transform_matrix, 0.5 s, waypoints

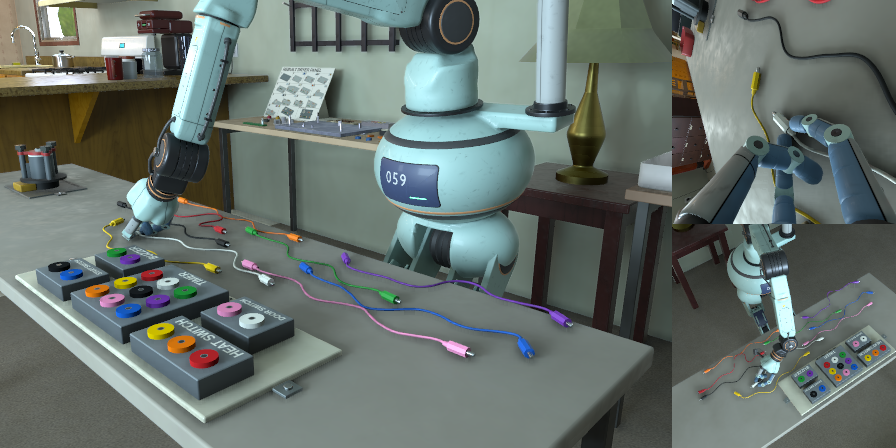R 462 -359 729, 1 -77 -64, -1 64 -77, 24, tips 0 28 103, 13 8 147, -13 8 147. Base. Camera 977 730 1068, -67 -68 -28, -71 70 -1
matrix: -1.000 -0.008 0.009 0.462 -0.012 0.644 -0.765 -0.359 0.000 -0.765 -0.644 0.729; gripper: 0.024; thumb: 0.000 0.028 0.103; index: 0.013 0.008 0.147; middle: -0.013 0.008 0.147
base: 0.000 0.000 0.000

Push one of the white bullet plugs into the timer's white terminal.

matrix: -1.000 -0.008 0.009 0.462 -0.012 0.643 -0.766 -0.358 0.000 -0.766 -0.643 0.729; thumb: 0.000 0.028 0.102; index: 0.013 0.007 0.146; middle: -0.014 0.008 0.147
